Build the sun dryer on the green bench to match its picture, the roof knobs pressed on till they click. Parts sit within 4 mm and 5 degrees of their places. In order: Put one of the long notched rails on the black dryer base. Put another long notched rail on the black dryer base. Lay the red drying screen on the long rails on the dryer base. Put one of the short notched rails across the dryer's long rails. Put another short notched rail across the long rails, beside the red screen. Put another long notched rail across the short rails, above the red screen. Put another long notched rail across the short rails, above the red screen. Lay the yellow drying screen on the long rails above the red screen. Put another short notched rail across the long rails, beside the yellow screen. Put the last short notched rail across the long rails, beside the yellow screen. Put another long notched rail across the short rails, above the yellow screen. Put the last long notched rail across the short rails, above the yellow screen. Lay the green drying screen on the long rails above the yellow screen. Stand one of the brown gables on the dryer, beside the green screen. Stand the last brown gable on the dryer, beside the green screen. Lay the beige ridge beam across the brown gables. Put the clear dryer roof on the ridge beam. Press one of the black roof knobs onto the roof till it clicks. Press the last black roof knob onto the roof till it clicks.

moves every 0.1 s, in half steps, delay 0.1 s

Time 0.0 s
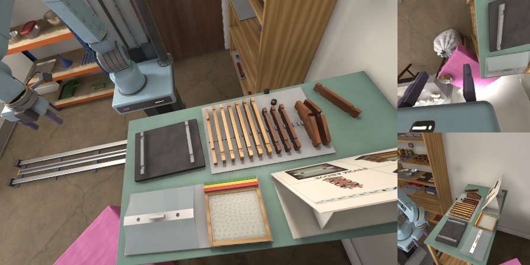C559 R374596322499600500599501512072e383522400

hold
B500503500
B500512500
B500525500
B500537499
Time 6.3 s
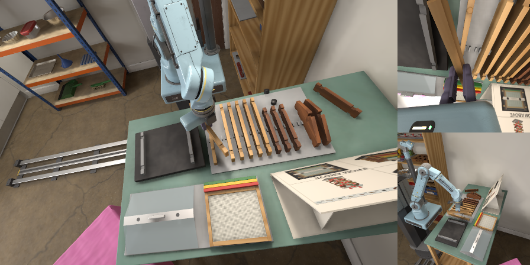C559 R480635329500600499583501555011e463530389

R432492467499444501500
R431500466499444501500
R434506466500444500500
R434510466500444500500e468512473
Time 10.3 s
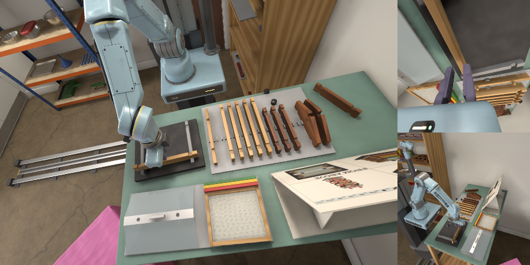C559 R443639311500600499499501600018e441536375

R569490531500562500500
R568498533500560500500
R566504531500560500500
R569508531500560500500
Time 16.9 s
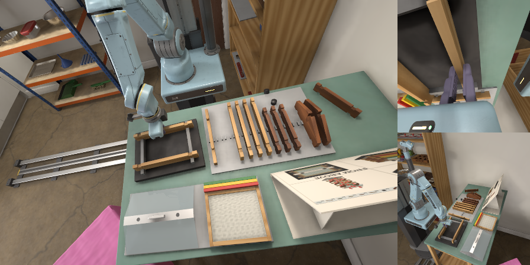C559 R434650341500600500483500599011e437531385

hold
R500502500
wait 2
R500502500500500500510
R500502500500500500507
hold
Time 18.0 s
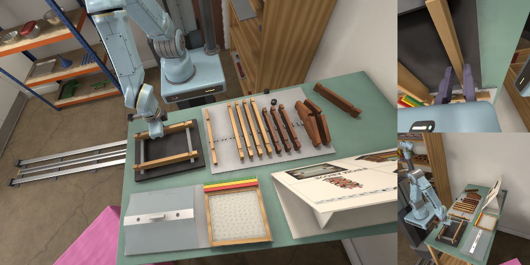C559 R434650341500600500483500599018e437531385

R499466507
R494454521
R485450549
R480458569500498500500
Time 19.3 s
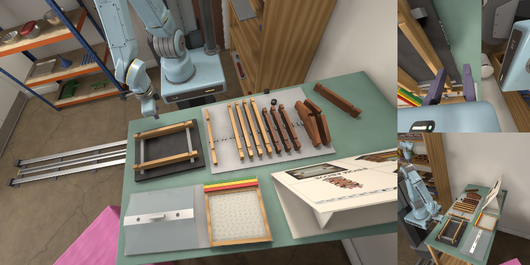C559 R430640358500600500482500598033e437523405

R512472484
R539476455
R568490424
R583502405501502501500
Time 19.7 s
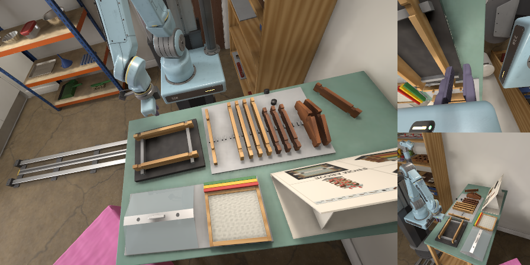C559 R433636353500600499482501598018e439522405

R585504405500504500500
R588506402500504500500e535530424
R585508402500504500500e541536423
R585510402499504499500
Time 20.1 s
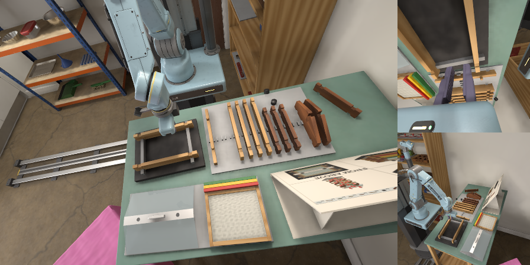C559 R452637332500600500485500599018e445528390

R584512403499504499500
R585514402500504500500
R585514402500504500500
R584514403499506499500
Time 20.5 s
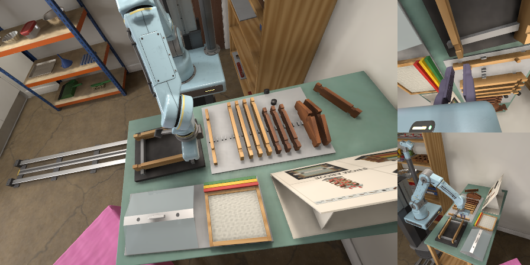C559 R471639311500600500488500599018e454538373

R583516405
R574520414
R565520424
R539522452
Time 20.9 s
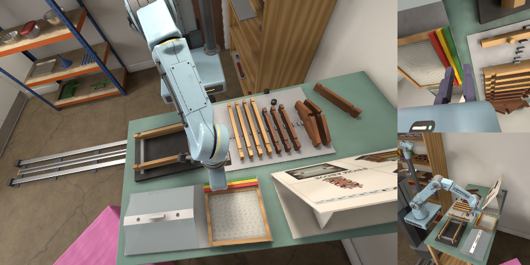C559 R489643290500600500490500600018e465554358

R519522477
R505516491
R501508496
R499504499
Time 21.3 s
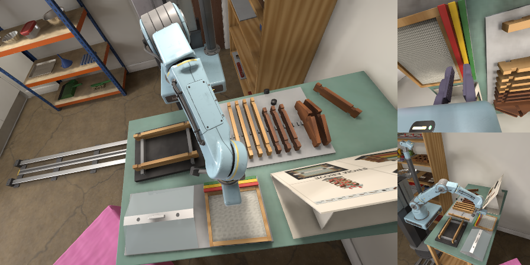C559 R495647284500600500490500600018e469562353

hold
hold
hold
hold
R499518501500502500500
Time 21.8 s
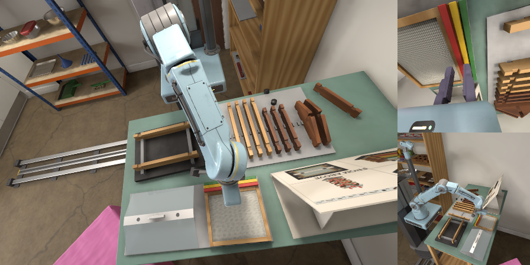C559 R495648283500600499490501600018e468562353

R500532503
R500528497
R501512493500500500482
hold
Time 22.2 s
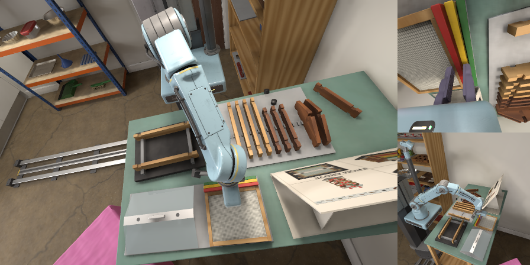C559 R495652283500600500491500600018e469564351

hold
hold
hold
hold
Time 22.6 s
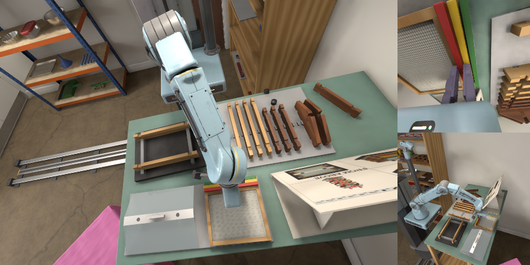C559 R495653283500600500491500600009e469565351

R500498500
R500484500
R496468504
R473454527
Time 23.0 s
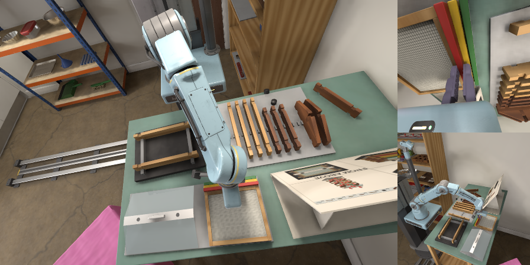C559 R495651283500600500491500600009e469564351

R447450552
R428454572500498500500
R421468580500496500500
R417476584500496500500
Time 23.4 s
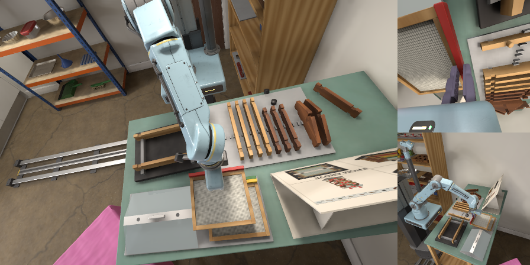C559 R483641295500600499490501599009e462551360

R414480587501496501500e459438568
R416484585501496501500e463446567
R416488585500496500500
R414488587500496500500
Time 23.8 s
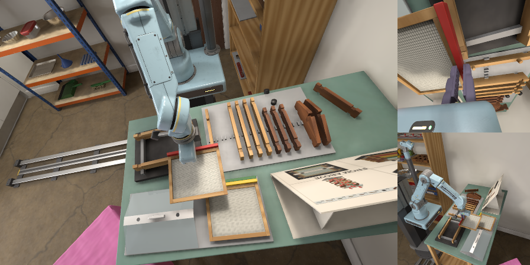C559 R465637313500600499487501599009e452537375

R416490585501494501500
R415494583
R414496584501496499500
R424500577
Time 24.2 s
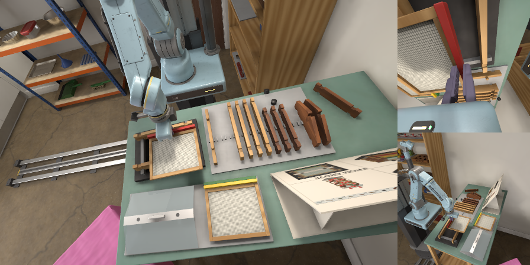C559 R446636332500600500484500599009e443528389

R440504562
R461512540
R481516518
R493516505
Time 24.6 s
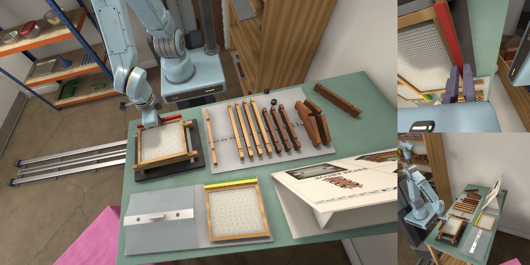C559 R434637344501600500483500599009e438525398

R499510501
R500504500499500501500
R501500499
hold
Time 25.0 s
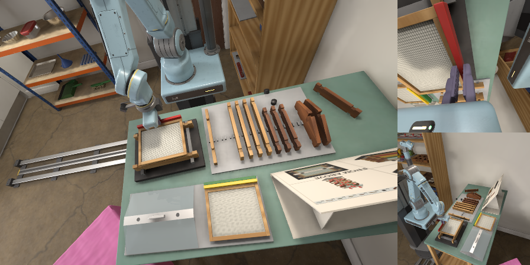C559 R434639344500600500483500599009e438525396

hold
R501504499
R501508499500502500500
R501512499
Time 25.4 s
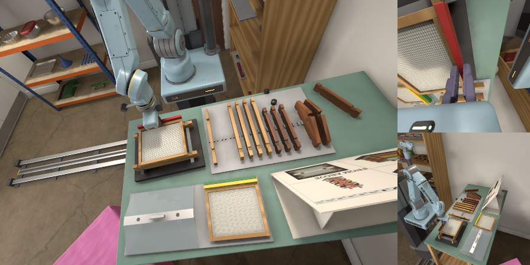C559 R434639344500600500483500599009e438525396

R500514500
R500514500
R500512500
hold
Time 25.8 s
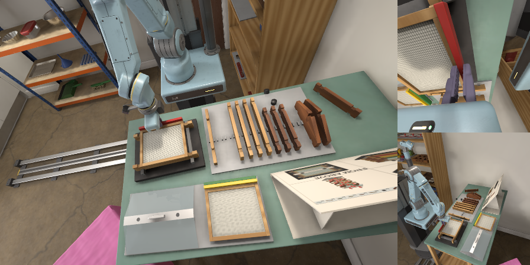C559 R434642343500600500484500599009e438526394

R500502500
hold
hold
R500500500500500500510
hold
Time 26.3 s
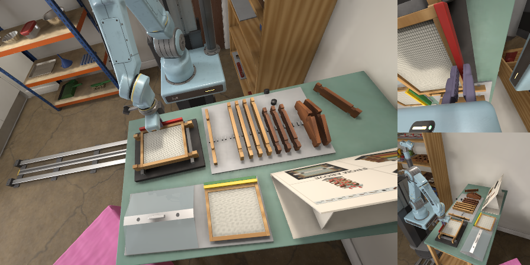C559 R434643343500600500484500599009e437527393

hold
hold
hold
R499496504
R500490506
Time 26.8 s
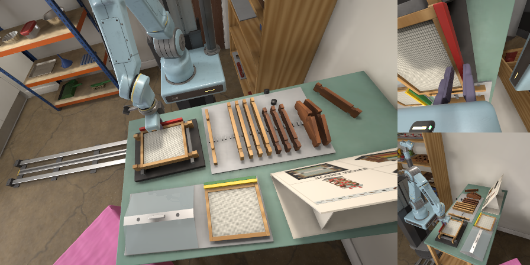C559 R434643343500600500484500599019e437527393

R511476502500502500500
R530466497500506500500
R562470492500522500500
R591482487501542501500
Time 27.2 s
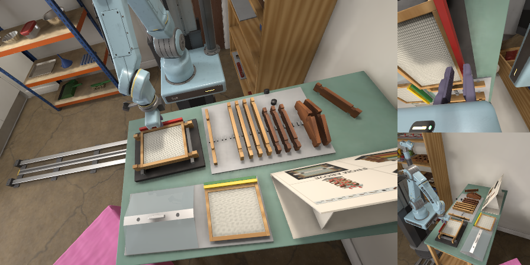C559 R437638344500600500486500599019e439525397

R608492483501552501500
R611498486500556500500
R607502485500556500500
R610506484500556500500
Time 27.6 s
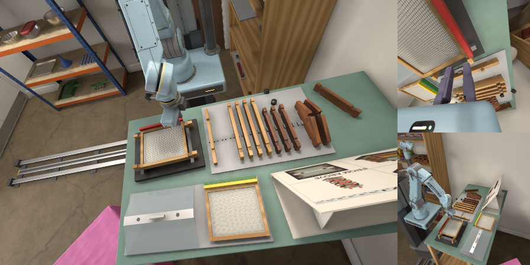C559 R459636341500600500521500598019e448525397

R610508484500556500500
R607508485500556500500
R607510485499556499500
R610512484499556499500e573524483
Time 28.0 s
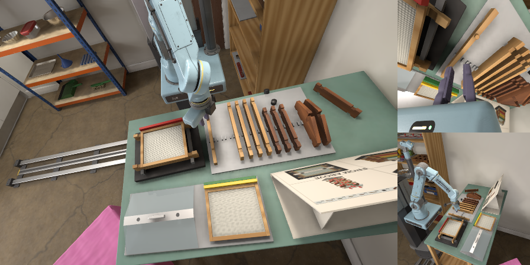C559 R482637338500600500559500580019e460529392

R608514486500556500500
R610516484500556500500
R607516485500556500500
R603516486500554500500
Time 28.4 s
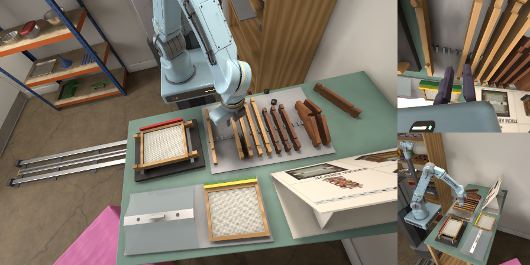C559 R507640335500600499587501549019e477535388

R596518488499546499500
R582518488499534499500
R556516492500520500500
R534516493
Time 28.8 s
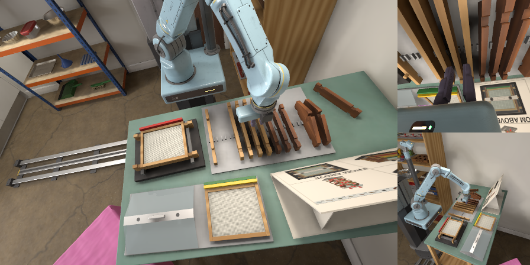C559 R528644332500600499599501516019e492543387

R514512497
R503508500
hold
hold
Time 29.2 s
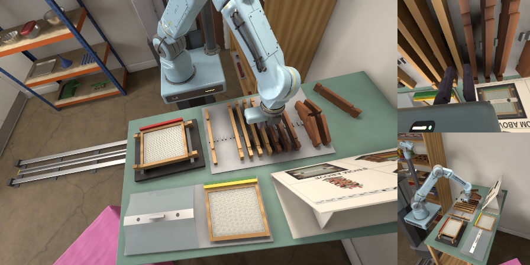C559 R532647331499600499599501513019e495546385

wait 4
R499500499
hold
hold
hold
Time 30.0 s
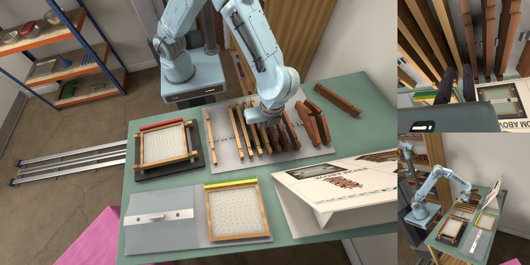C559 R532646331500600499599501513019e495546385

R521510503
R541518505
R537520504500502500500
R520516502
